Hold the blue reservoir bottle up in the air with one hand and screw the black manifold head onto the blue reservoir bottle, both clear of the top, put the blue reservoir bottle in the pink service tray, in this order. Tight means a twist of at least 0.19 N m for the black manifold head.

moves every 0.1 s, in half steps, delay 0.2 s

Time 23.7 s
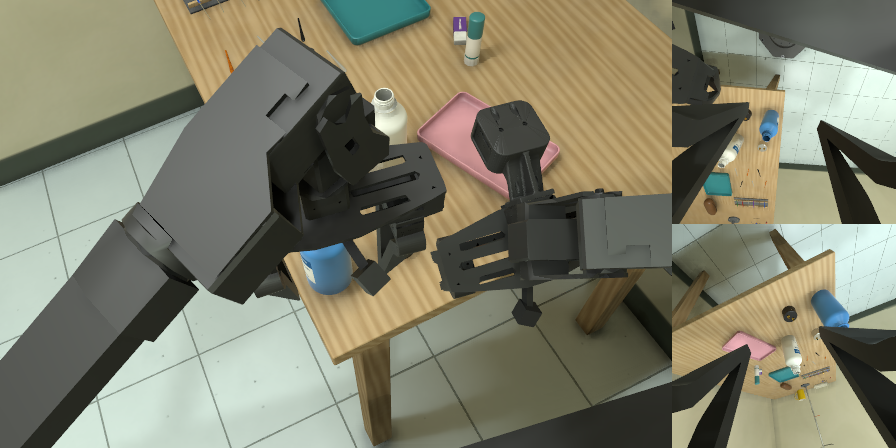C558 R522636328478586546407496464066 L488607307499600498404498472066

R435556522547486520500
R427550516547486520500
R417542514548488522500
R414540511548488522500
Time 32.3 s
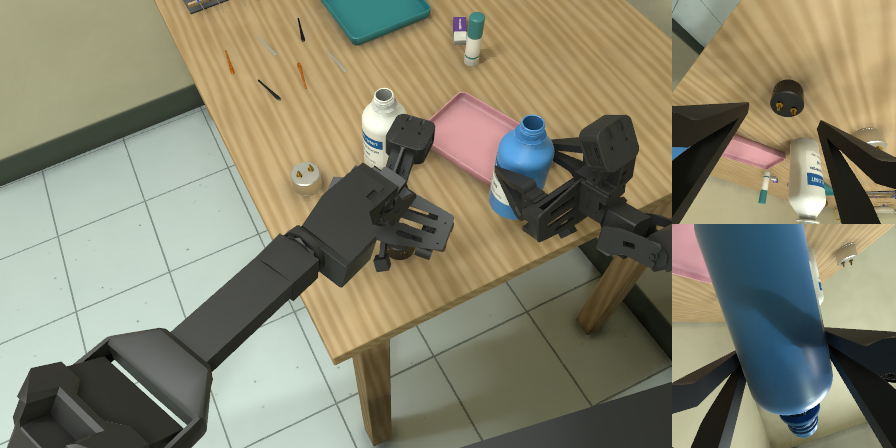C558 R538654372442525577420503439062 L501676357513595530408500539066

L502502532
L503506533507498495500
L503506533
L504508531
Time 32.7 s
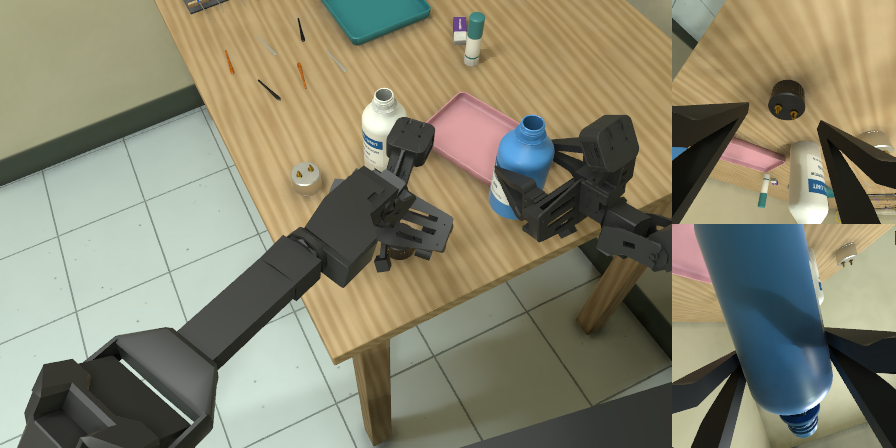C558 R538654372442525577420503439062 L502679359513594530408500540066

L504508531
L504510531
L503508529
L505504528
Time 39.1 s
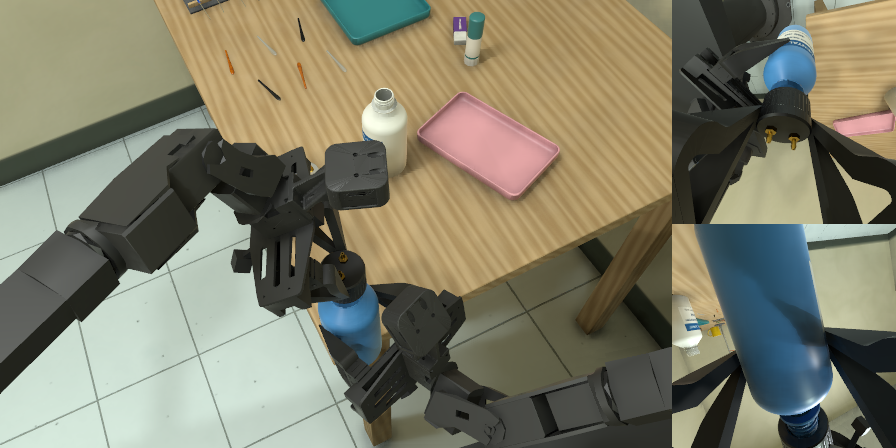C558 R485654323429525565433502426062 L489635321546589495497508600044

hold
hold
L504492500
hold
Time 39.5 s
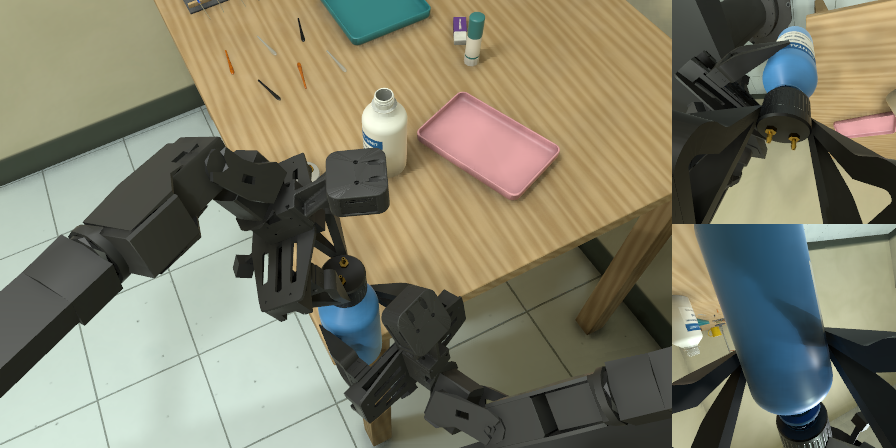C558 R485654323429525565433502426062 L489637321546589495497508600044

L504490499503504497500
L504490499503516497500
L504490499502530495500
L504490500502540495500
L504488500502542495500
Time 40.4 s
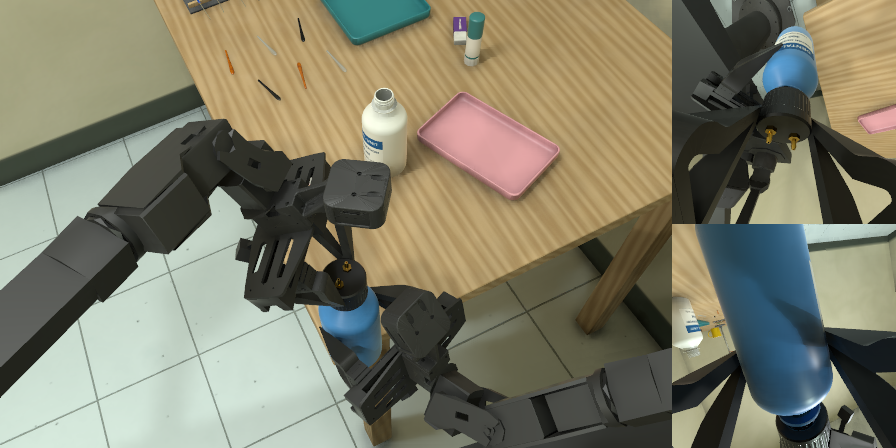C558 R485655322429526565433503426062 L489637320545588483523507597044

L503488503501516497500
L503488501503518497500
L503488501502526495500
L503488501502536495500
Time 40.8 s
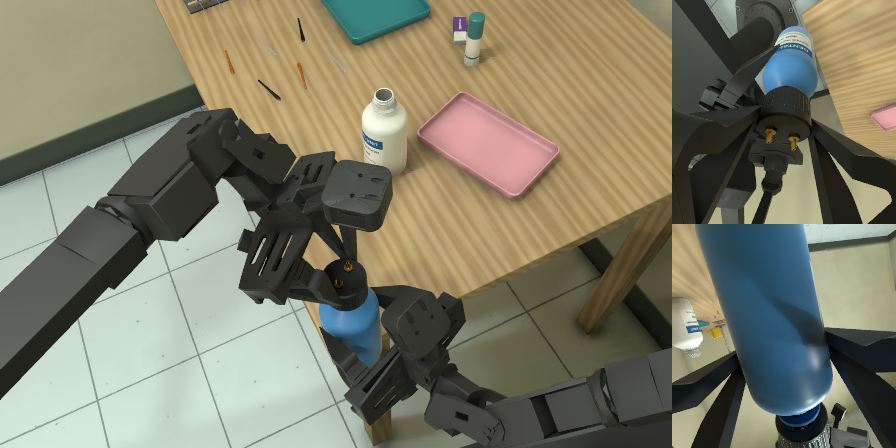C558 R485655322429526565433502426062 L489637320544587478533507594044

L503488501502542495500
L503488501502546495500
L503488501502546495500
L502488499502548495500
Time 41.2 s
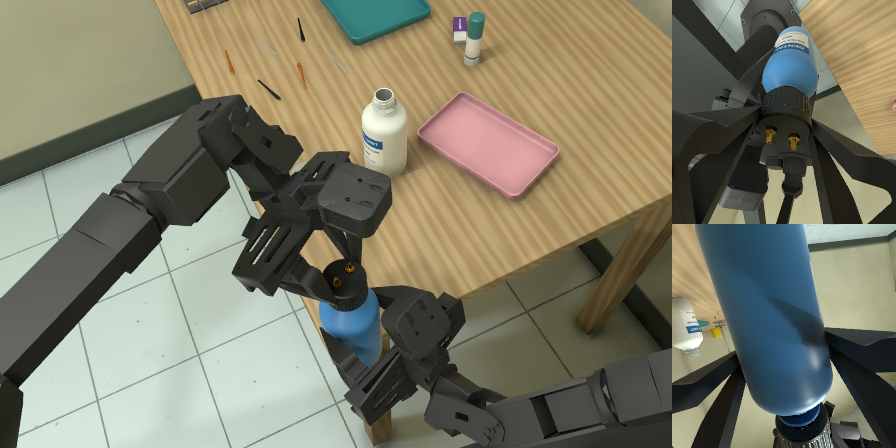C558 R485655322429526565433502426062 L489637320540587470550506586044

L502488499502548495500
R489466500 L502490499502548495500
L502490499503548497500
L501490497503548497500
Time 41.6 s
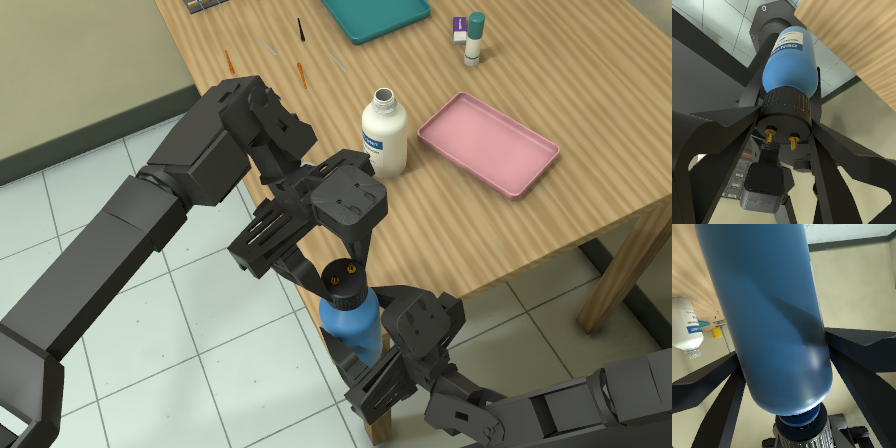C558 R485655322429526565433502426062 L488637320533586461571505570044

L503490497503548497500
L503490497503546497500
L503490497501534497500
hold
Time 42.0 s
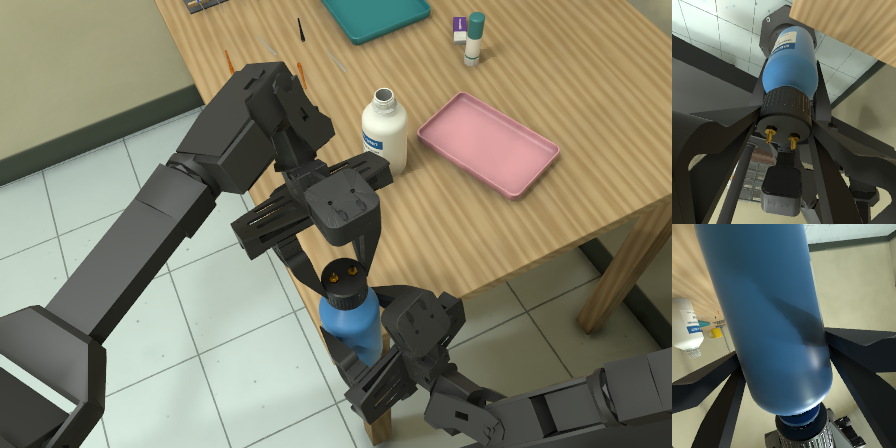C558 R485655323429526565433502426062 L488637320524585453587503549044

hold
L505490496503504501515
hold
hold
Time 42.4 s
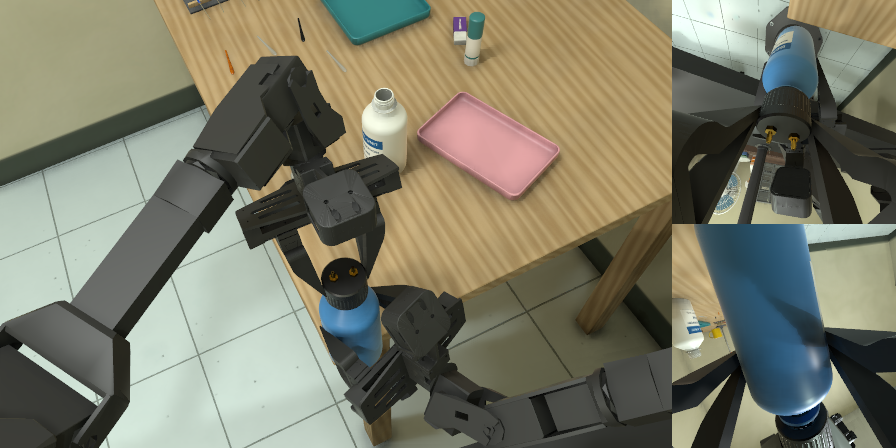C558 R485655323429526565433502426062 L488637320519585451592502540044

hold
L506482500506502498500
L504470500516500498500
L504460500528498500500
L504454499538500502500
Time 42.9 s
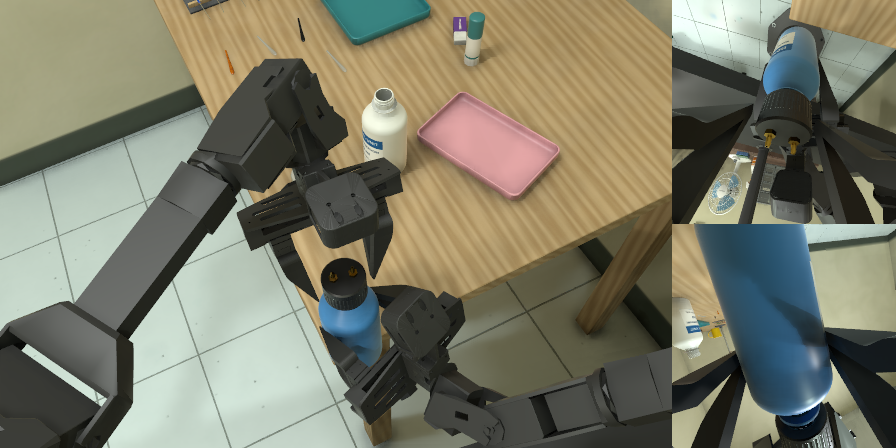C558 R485655323429526565433502426062 L487638320518585450592504539059

L506450498541502505500
L506458498540502508500
L504466499538500508500
L502468499538500508500
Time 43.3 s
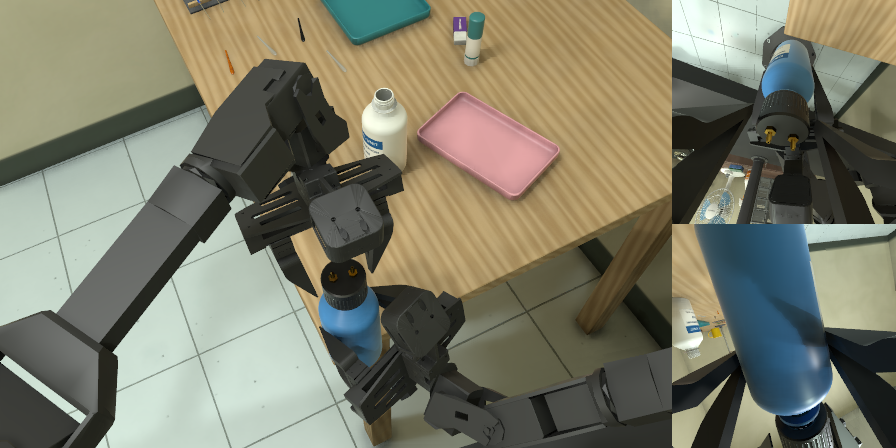C558 R485655323429526565433502426062 L487637321515591462591502541059

L503468501538500508500
L503468501539500510500
L504468499536494509500
L503466497527462509500
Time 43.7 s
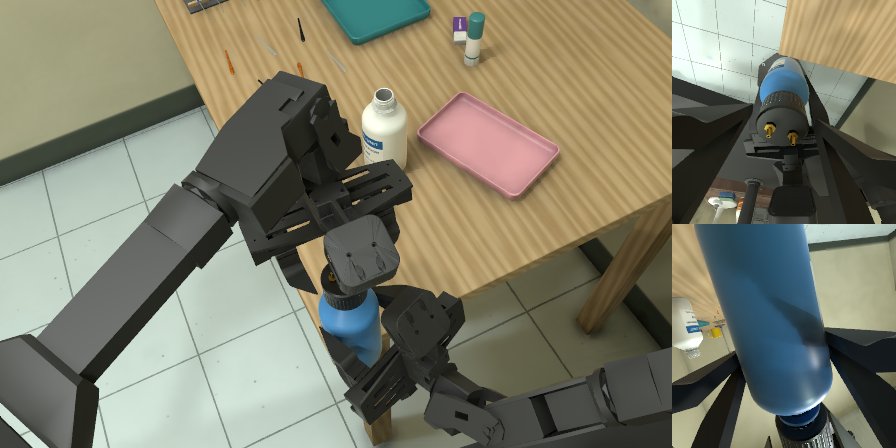C558 R485655322429526565433502426062 L487637321508597478591501541059

L503466497516426509500
L502466499507394506500
L500468500504380505500
L502468499504374505500
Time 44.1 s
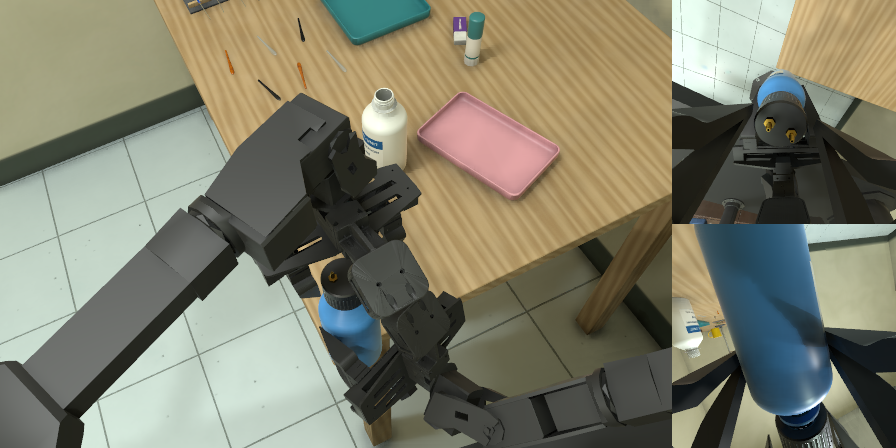C558 R485655322429526565433502426062 L487637321502600491582503557059

L502468499504372505500
L504468499502372506500
L504468499501372504500
L504468499503372503500
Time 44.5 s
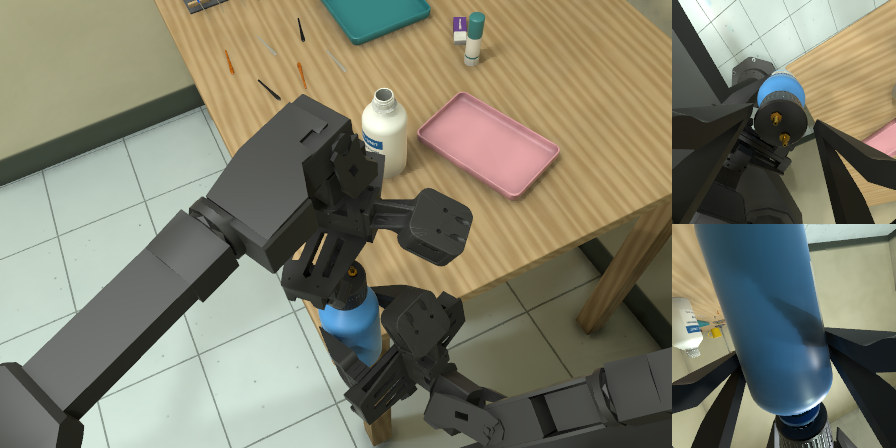C558 R485655322429526565433502426062 L487637322501600492523507597059

L506470500503370503500
L504470500503370503500
L504468499503370503500
L504468499503372503500
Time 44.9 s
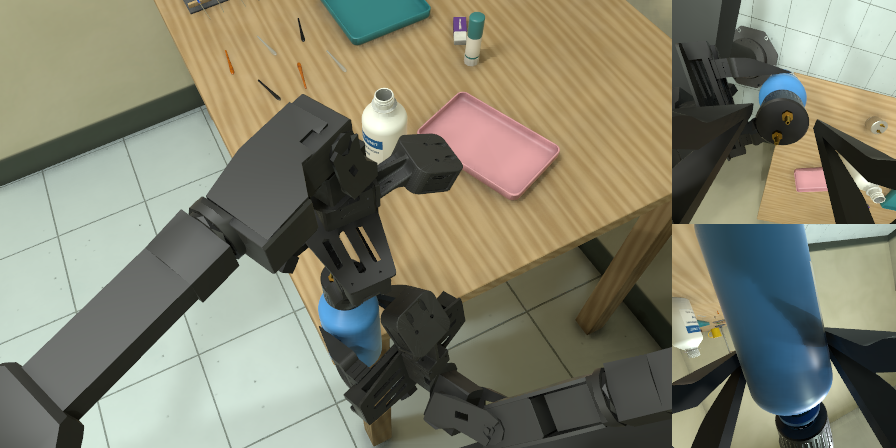C558 R485655322429526565433502426062 L487637321501600492449508586059

L503468497501372504500
L503468497501372504500
L503468497501370504500
L502468499503370503500
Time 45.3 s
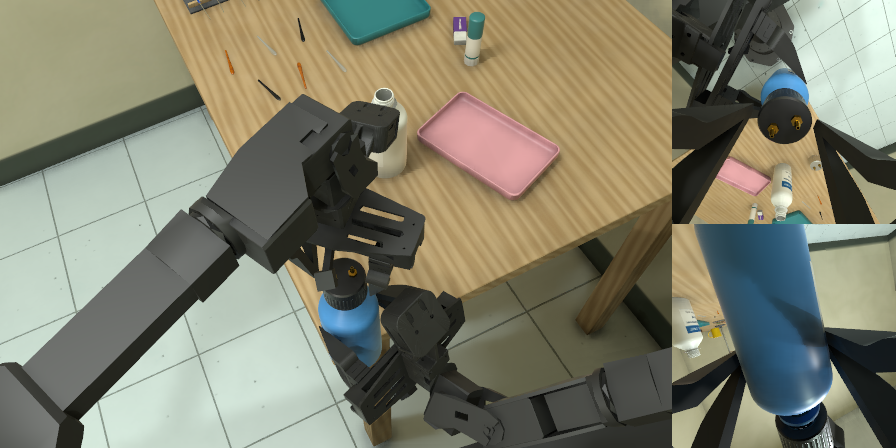C558 R485655322429526565433502426062 L487637322501600492404504527059

L502466499503370503500
L504468499503370503500
L504466499503370503500
L504466499503372503500
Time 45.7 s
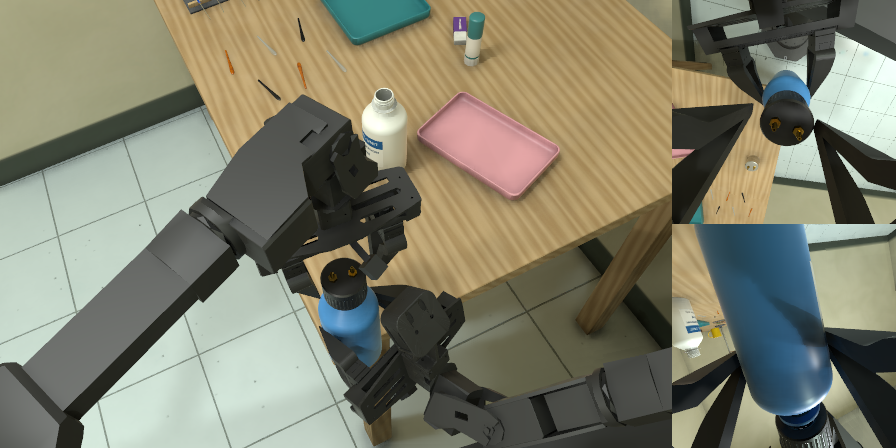C558 R485655322429526565433502426062 L487637321502600492412498453059

L503466497503372503500
L501466497503372503500
L501466497501372504500
L501466497501372504500
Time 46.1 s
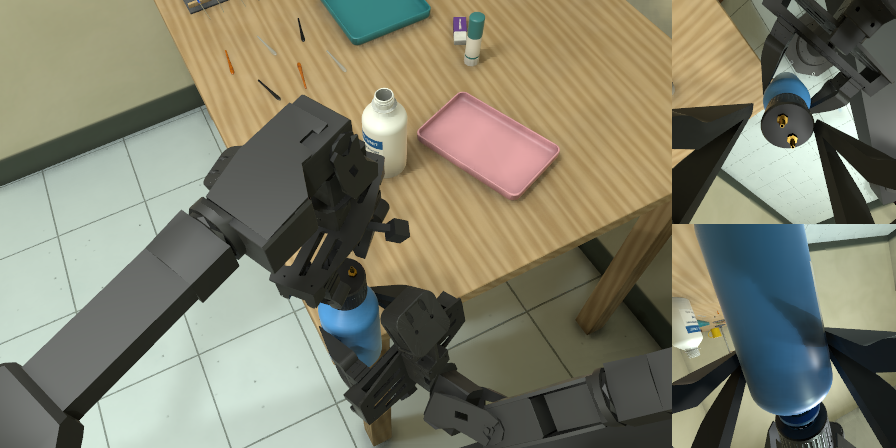C558 R485655322429526565433502426062 L487637321502600492469493405059

L502466499503378503500
L502466499504412500500
hold
hold
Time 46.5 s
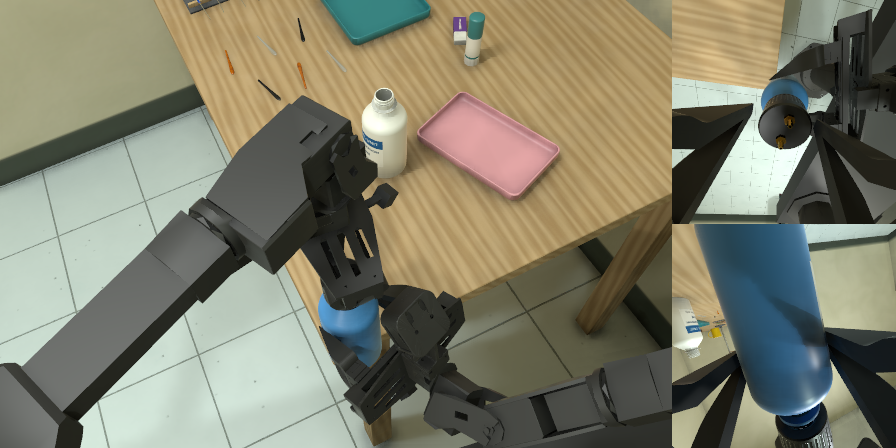C558 R485655322429526565433502426062 L487637321502600492543492410059

L502466499507494495500
L502466499507498495460
L502466499507498495460
L502466499507500495460
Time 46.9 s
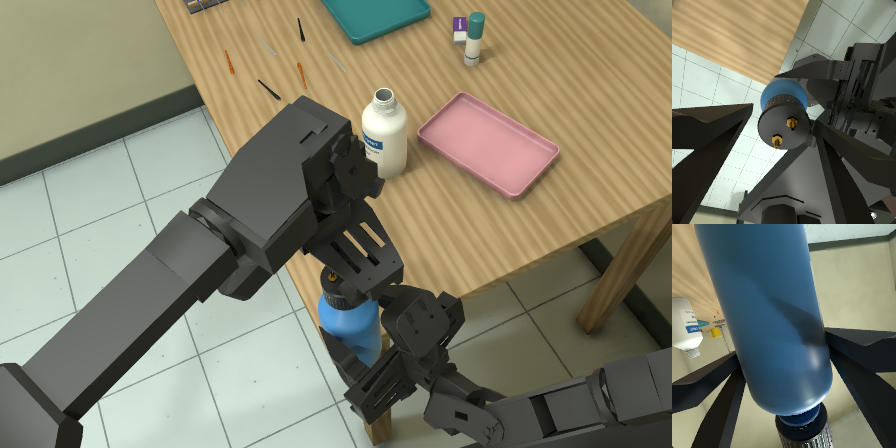C558 R485655322429526565433502426062 L487637321502600492560493420059

L502466499507500495490
L502466499507500495490
L502466499507500495490
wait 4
L504466499508542493500
L503466497508584488500
L503466497509618486500
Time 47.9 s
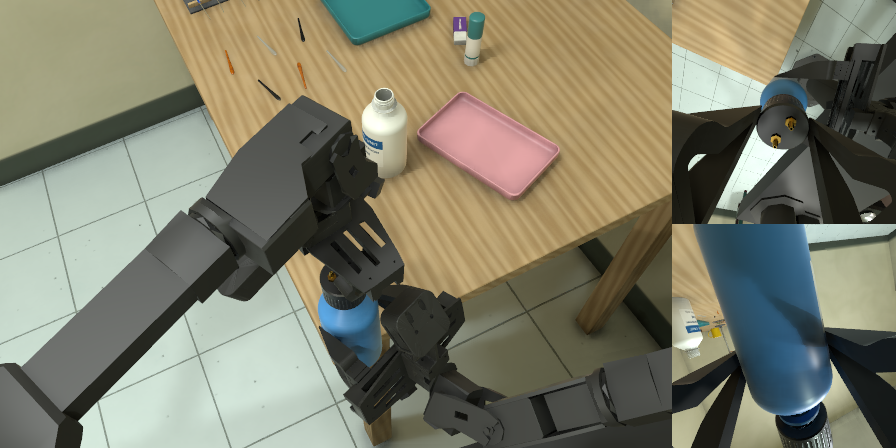C558 R485655323429526565433502426062 L487637321502600492560493420044

L503466497511628485500
L502466495511630485500
L500466496511630485500
L500466496511632485500
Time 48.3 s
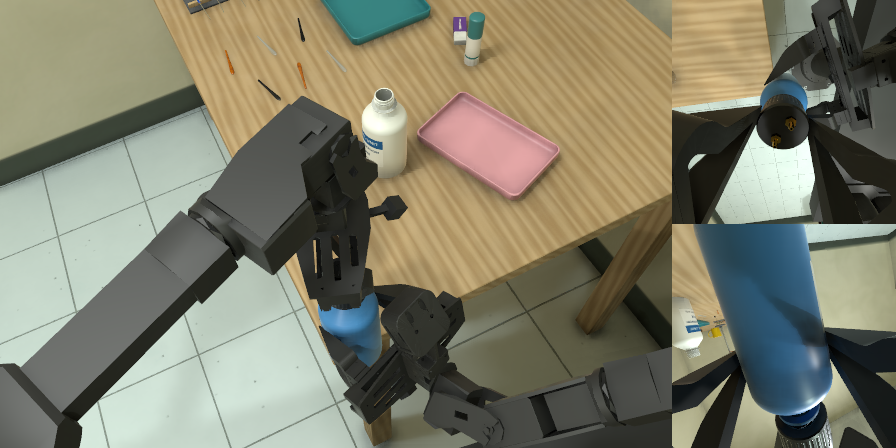C558 R485655323429526565433502426062 L487637321502600492498492400044

L501466497511632485500
L499466498509632486500
L499466498509630486500
L499466498509630486500
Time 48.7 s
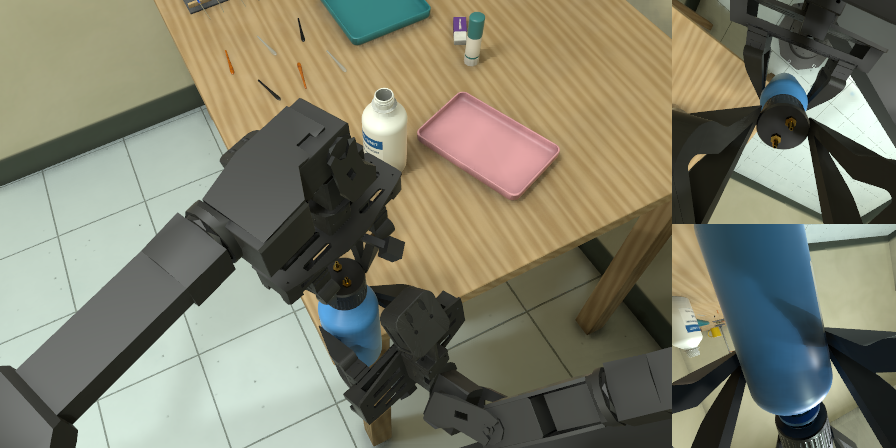C558 R485655323429526565433503426062 L487637320502600491429496430044

L498466501509630484500
L498466501509630484500
L498466501509630484500
L501466502509630484500
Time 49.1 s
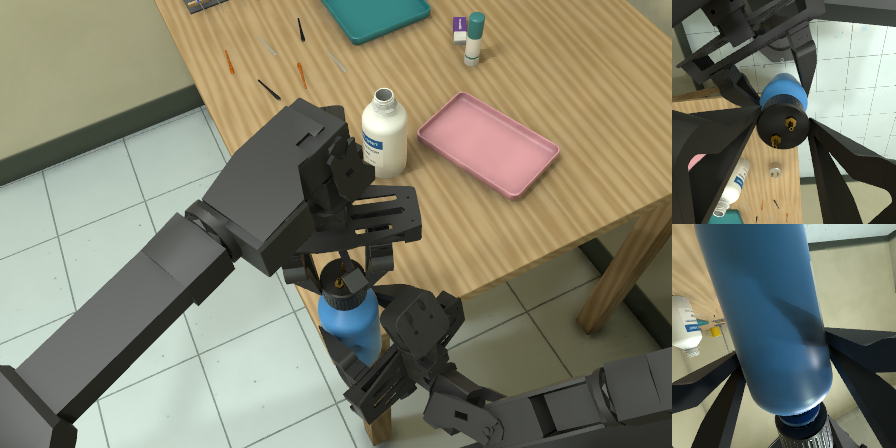C558 R485655323429526565433503426062 L487637320502600491400502499044

L501468502509630484500
L501468504509630484500
L501468504510632483500
L502470506510632483500
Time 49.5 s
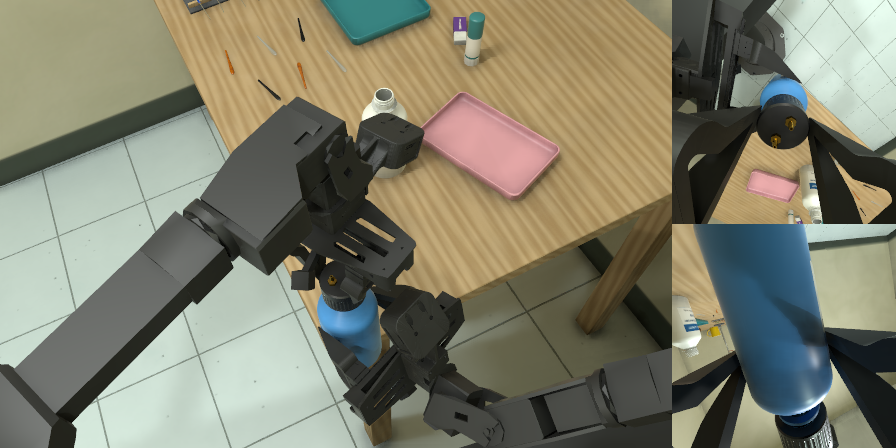C558 R485655322428526565433503425062 L486637320501599490427508568044

L502470506510632483500
L504470505509630486500
L504470505509630486500
L507470506509630486500
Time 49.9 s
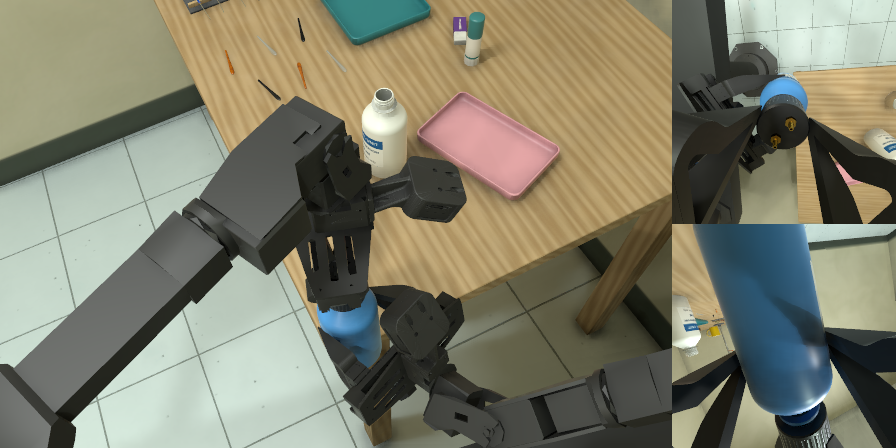C558 R485655322428525565433503425062 L486637320501600490496510599044

L507472506509630486500
L509472505509632486500
L509472505509632486500
L510474504509632486500
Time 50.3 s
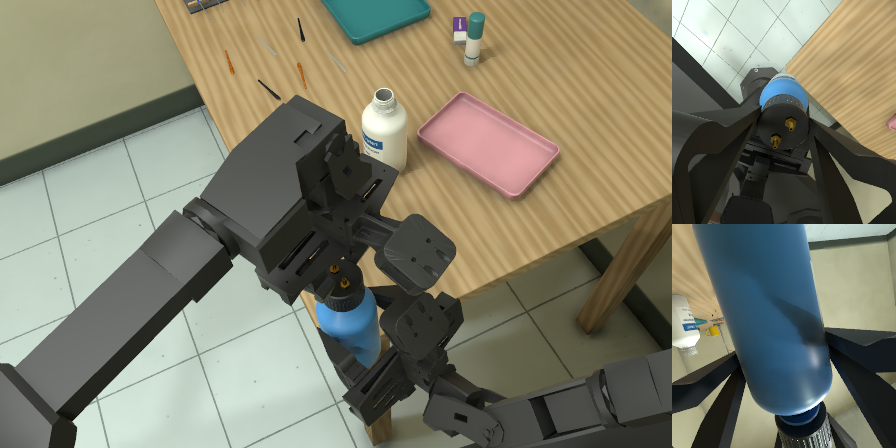C558 R485654322428525565434503425062 L486637321501600491566506575044

L510474504509632486500
L510474504509632486500
L510474504509624486500
L509474505510588487500
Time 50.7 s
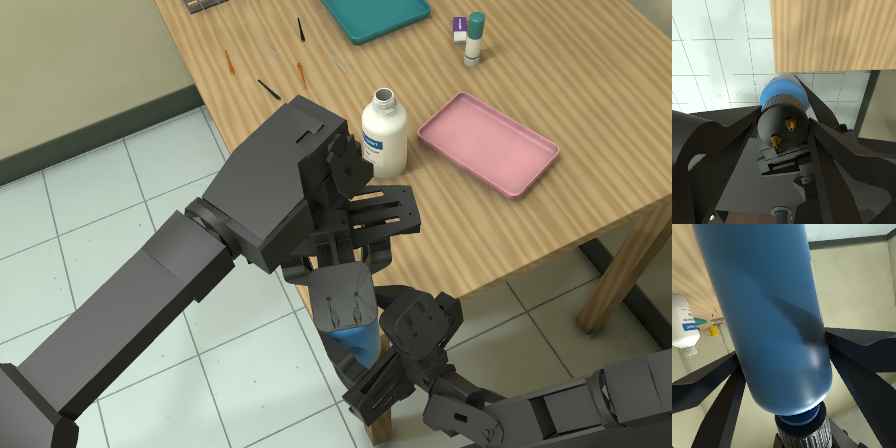C558 R485654322428525565434503425062 L486637321501600491600500507044

L508474503509548490500
hold
hold
L506472500505504496514
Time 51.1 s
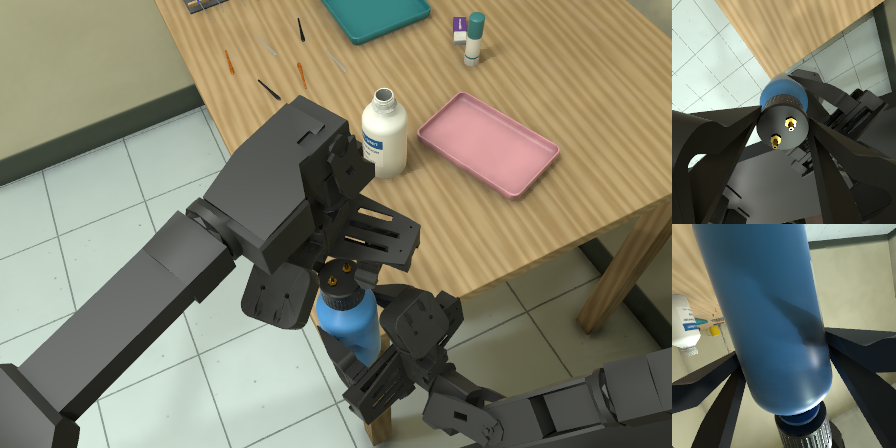C558 R485654322428525565433503426062 L487637321501600492592496461044

hold
L506472500505502496500
L507474501
L507474501507496495500
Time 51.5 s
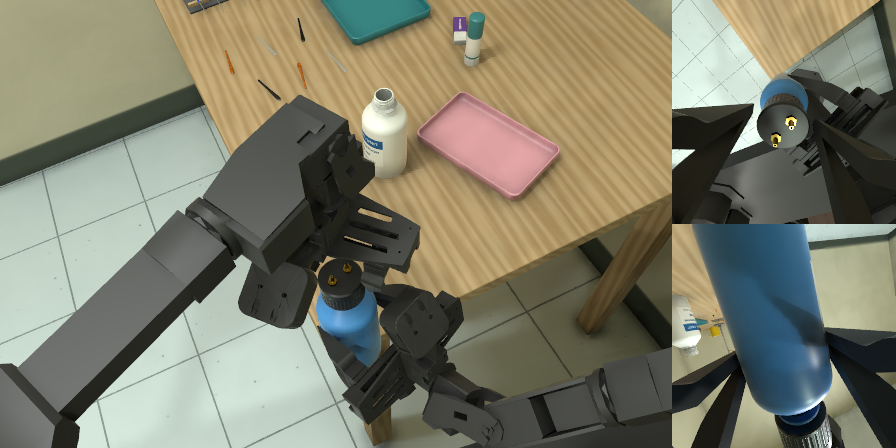C558 R485655322428525565433503426062 L487637321501600492592496460058

L507472501506462498500
L505470502506422498500
L504468500504390500500
L504466499503376501500
L503466497503370501500
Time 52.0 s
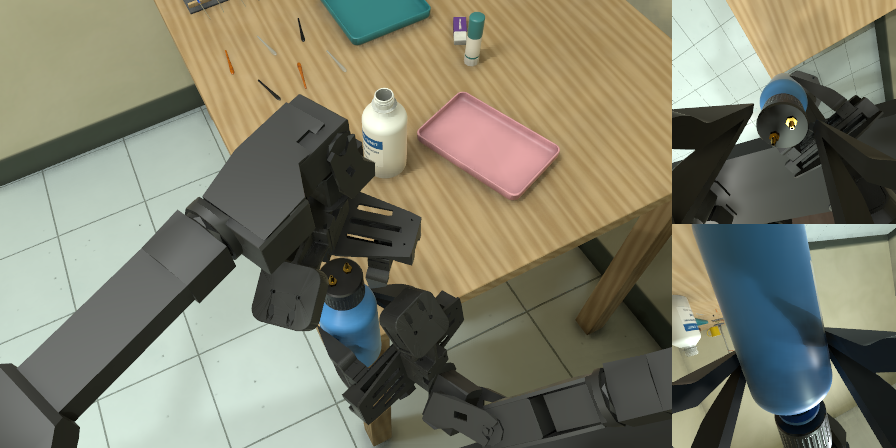C558 R485655322428525565433503426062 L487637321501600492598497478058

L500466496503370501500
L501466497503368501500
L501466497501370502500
L501468497501368502500
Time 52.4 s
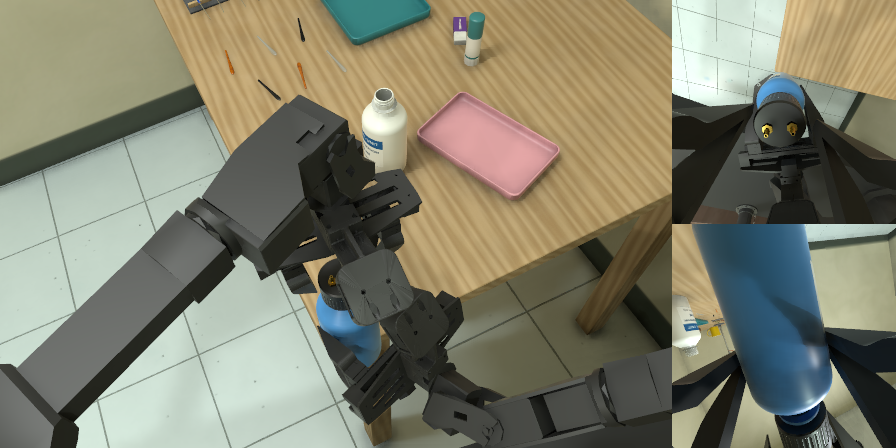C558 R485655322428525565433503426062 L487637321502600493587502550058

L499468498501368502500
L499470498501368502500
L498468501501368502500
L498468501501368502500
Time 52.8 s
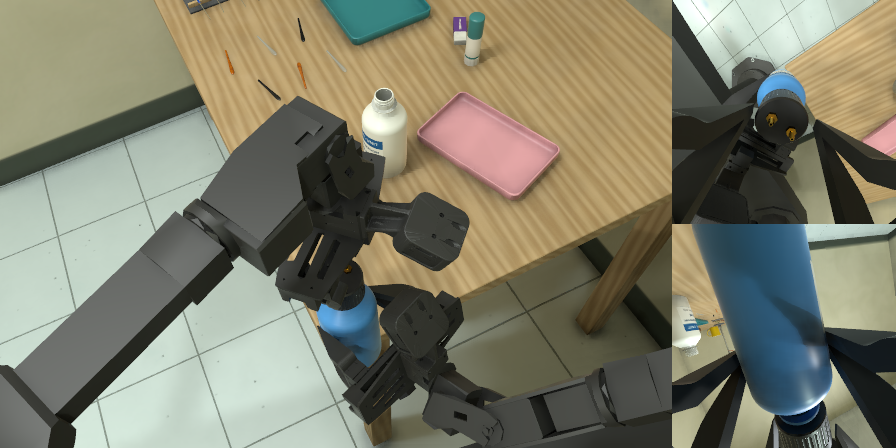C558 R485655322428525565433503426062 L487637321502600493527506596058

L496466501501368504500
L496466501501368504500
L494466502501368504500
L494468502501368504500
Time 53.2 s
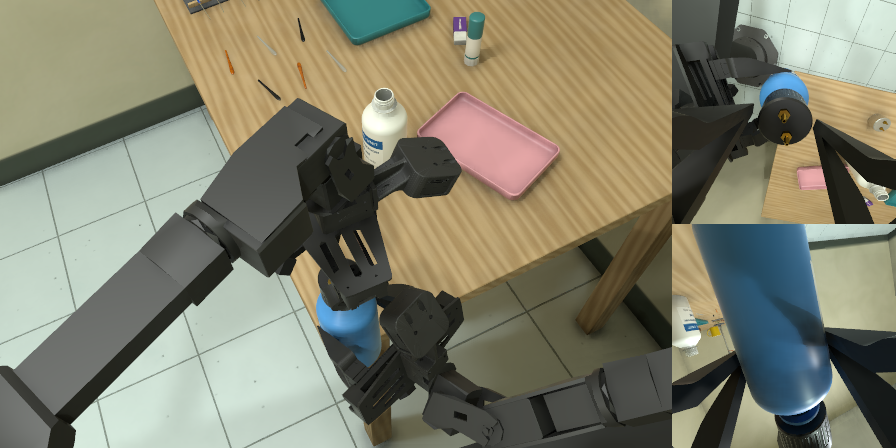C558 R485655322428525565433503426062 L487637321503600492452508587058

L494468502503368503500
L494468502503368503500
L496466501503368501500
L496466501501368502500
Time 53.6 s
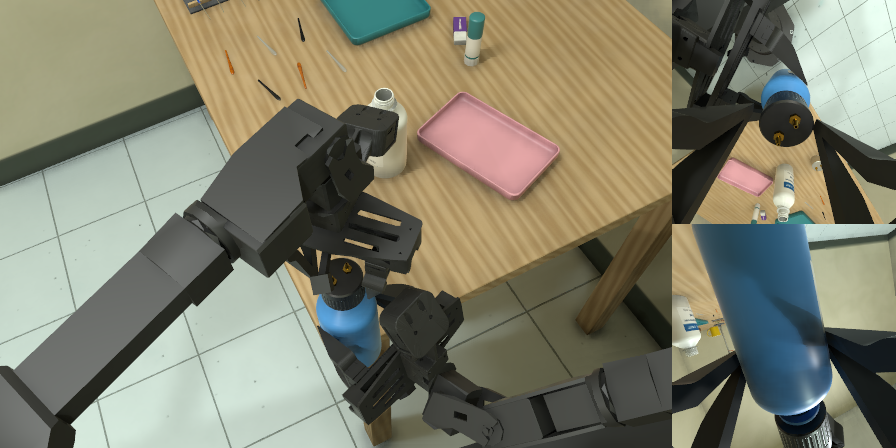C558 R485655322428525565433503426062 L487638321502600492404505529058

L496466501501368502500
L496466501501368502500
L496466501501368502500
L496466501501368504500
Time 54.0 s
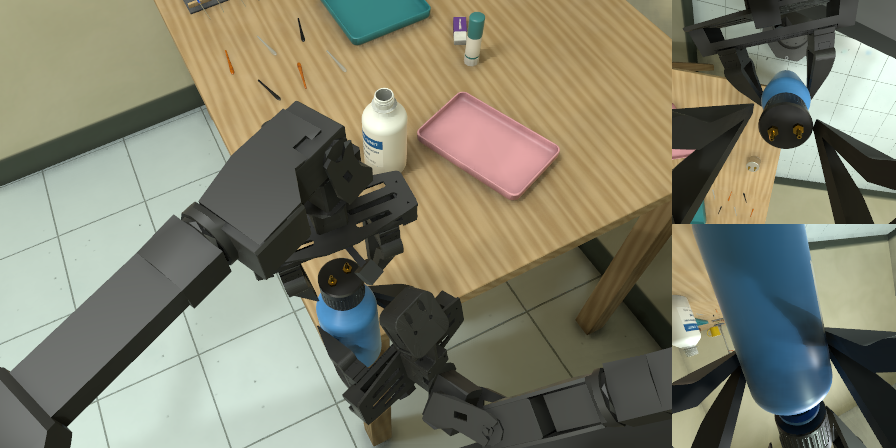C558 R485655322428525565433503426062 L487638321503600493411499454058

L497466503501368504500
L497466503501368504500
L497468503501370504500
L499468503501368504500
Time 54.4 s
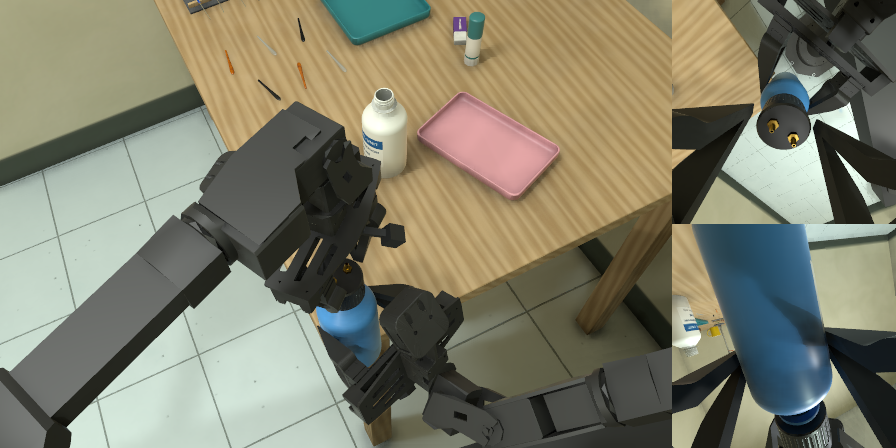C558 R485655322428525565433503426062 L487638321503600493469494405058

L499468503503376501500
L499468503504410500500
hold
L497466503505482496460
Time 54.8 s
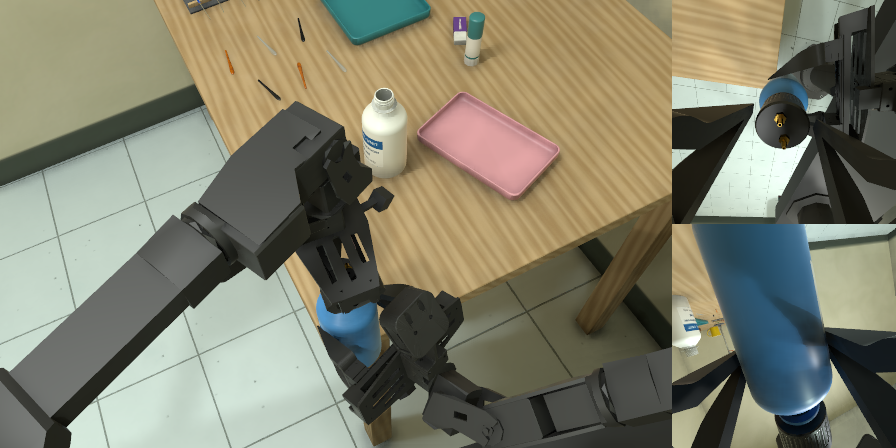C558 R485655322428525565433503426062 L487638321503600492543492410058

L499466503507494495460
L499466503507498495460
L499466503507498495490
L499466503507498495490
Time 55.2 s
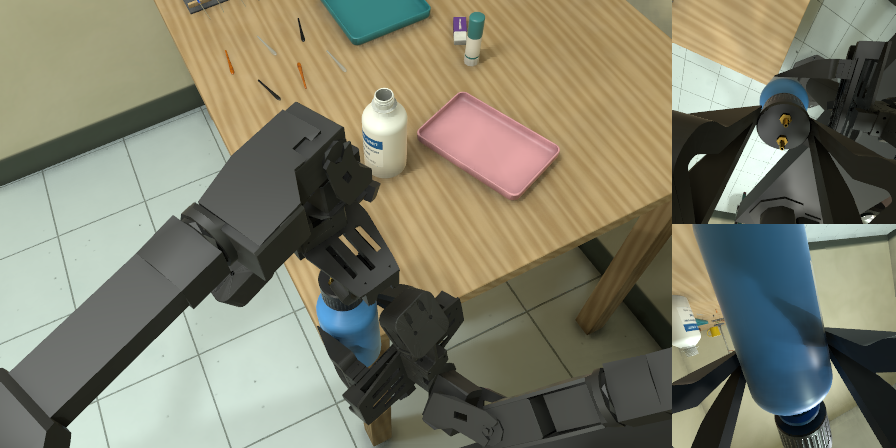C558 R485655322428525565433503426062 L487638321503600493560493421044

L499466503507498495490
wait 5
L499466503508542493500
L498466501508586488500
L498466501509622486500
L498468501511632485500
L498468501511634485500
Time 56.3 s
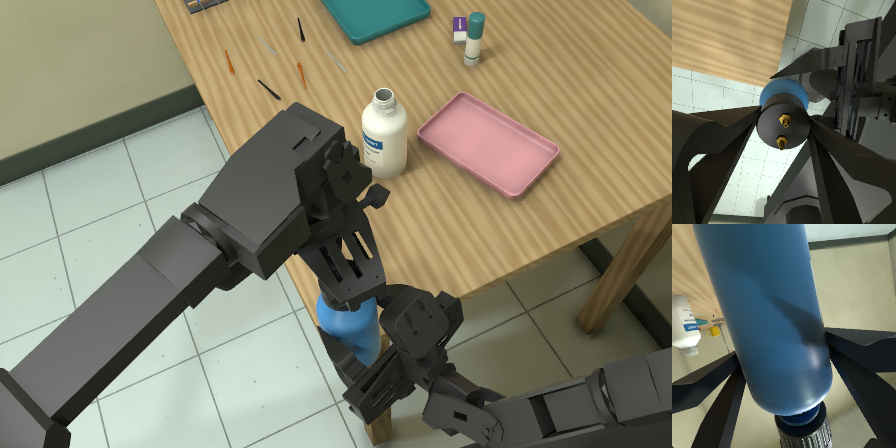C558 R485655322428525565433503426062 L487638321503600492535492407044

L498466501511636485500
L498466501511636485500
L496466501511634485500
L497466503511634485500
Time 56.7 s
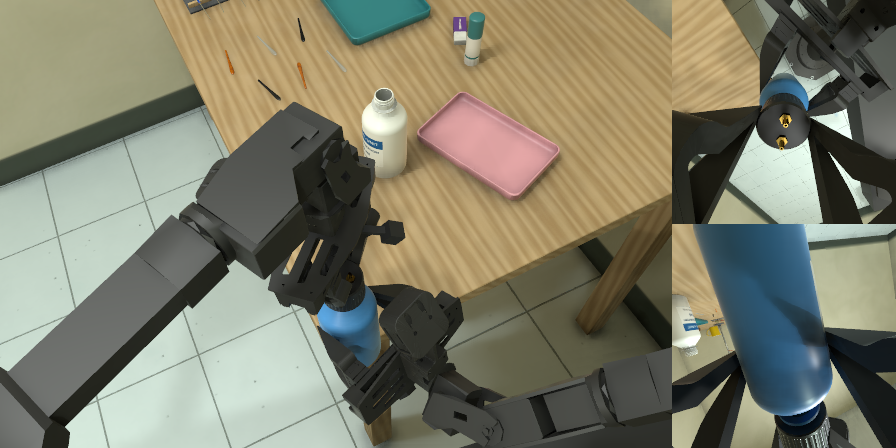C558 R485655322428525565433503425062 L487638320503600492457494410044

L497468503510634483500
L497468503510634483500
L498468505510634483500
L498468505511636485500
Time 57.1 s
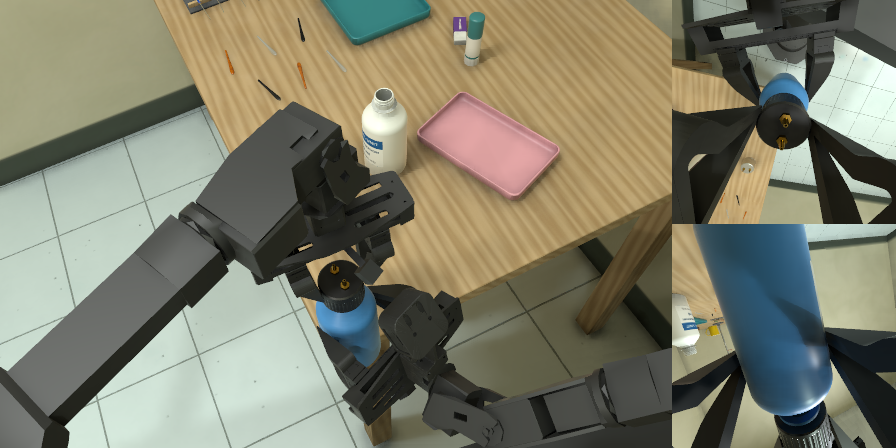C558 R485654322428525565434504425062 L486638320503600491405500468044

L500468504511636485500
L500468506511636485500
L500468506511634485500
L501468508511634485500
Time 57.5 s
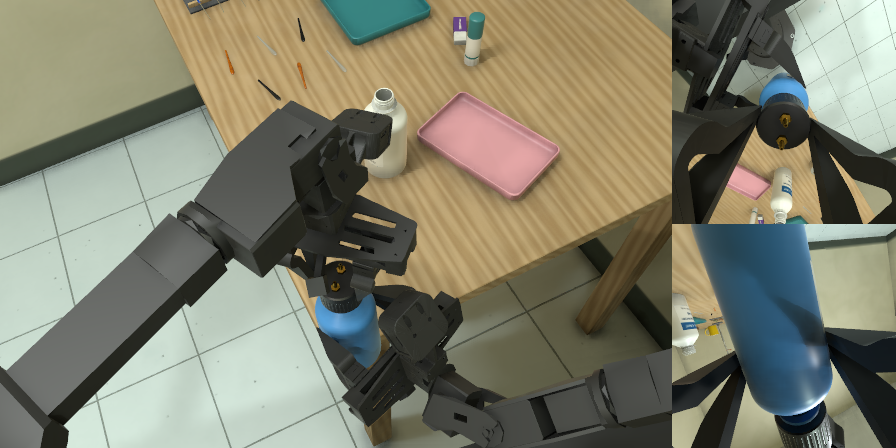C558 R485654322428525565434504425062 L486638320503599490411507545044

L501468508511636485500
L503470507511636485500
L503470507511636485500
L503470507512636487500
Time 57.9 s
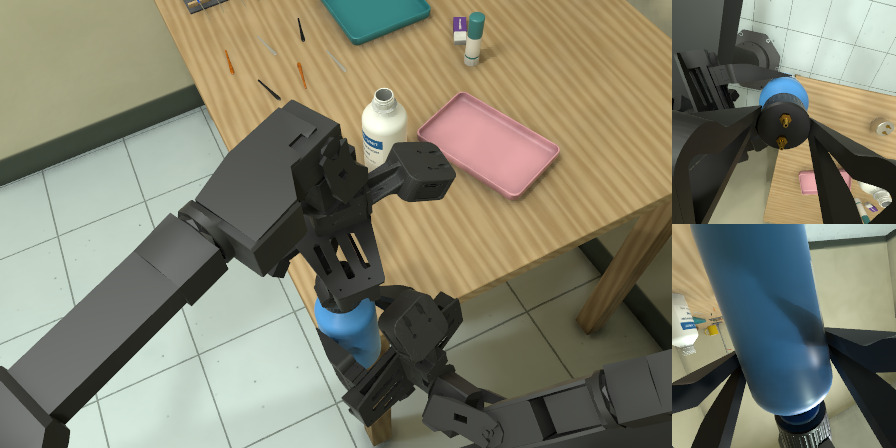C558 R484654322428525565434504425062 L486638320502599490471510595044

L503470507512636487500
L505470507512636487500
L505470507511636485500
L505470507511636485500
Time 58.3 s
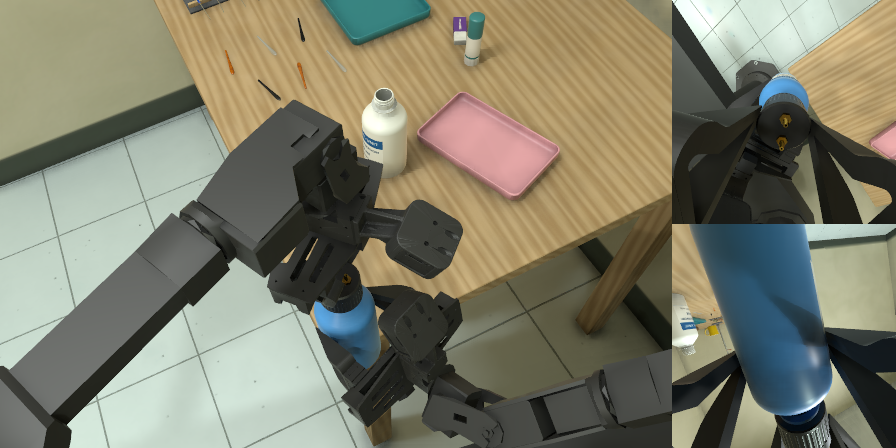C558 R484654322428525565434503425062 L486638320501600491548507587044

L507470506511636485500
L506472504511636485500
L506472504512628487500
L503472503511592489500
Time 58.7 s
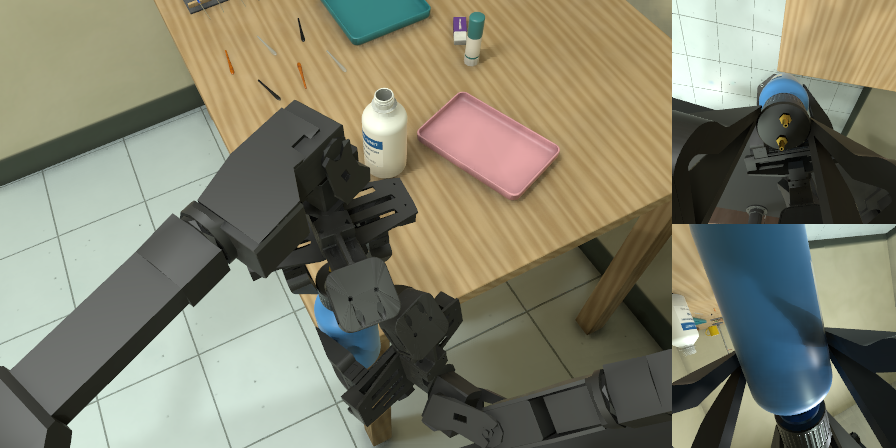C558 R484654322428524565434503425062 L486638320502600491596501526044

L503472503510552492500
hold
L502470499
L503478501505500496500
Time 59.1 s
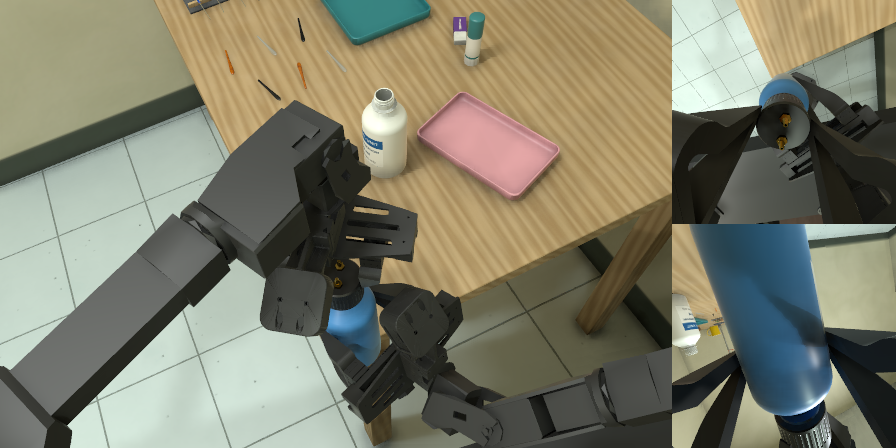C558 R485654323428525565433502426062 L486638321502600492598496479044

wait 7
L503478501505500496518
hold
hold
hold
hold
hold
